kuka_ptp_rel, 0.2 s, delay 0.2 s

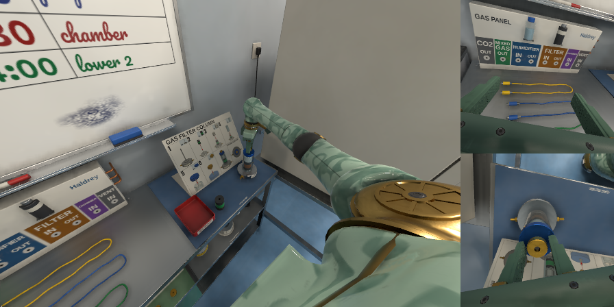R joints 62 45 -39 52 95 -117 3, 544 -494 184, 0 0 -100, -53 84 0, 36. L joints -15 103 -48 130 94 66 128, 359 409 211, 94 -12 -31, -12 -99 0, 110. Torso joints 391. Base. Head -37 40. Camera 116 -51 658, 61 -46 -64, -60 -80 0

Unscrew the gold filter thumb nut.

R: PTP_REL {A1 0.29, A2 -0.02, A3 -0.51, A4 -0.23, A5 0.13, A6 0.17, A7 23.52}
L: PTP_REL {A1 0.00, A2 -0.01, A3 0.01, A4 -0.04, A5 -0.01, A6 -0.03, A7 0.05}
